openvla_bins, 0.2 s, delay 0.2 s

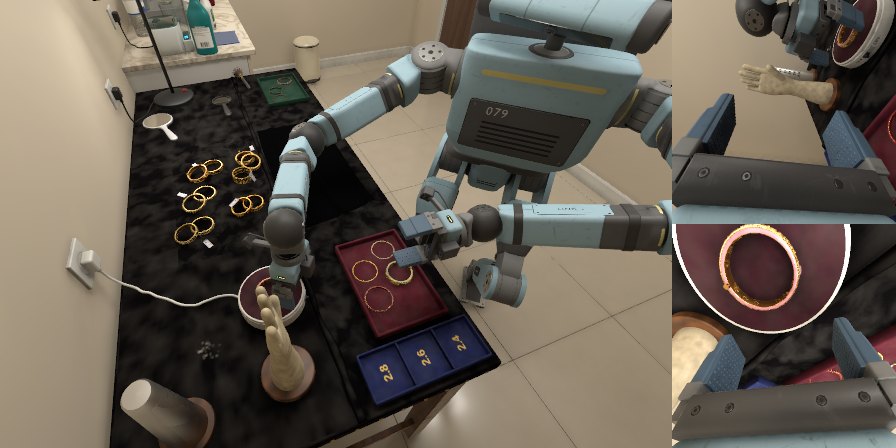R -92 132 728, 2 71 71, 27 -68 68, 94. L 135 42 649, -96 25 -15, 4 61 79, 94. Camera 709, 0 -67 -74

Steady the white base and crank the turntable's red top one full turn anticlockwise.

136 137 134 133 115 132 255 128 127 128 128 128 128 255
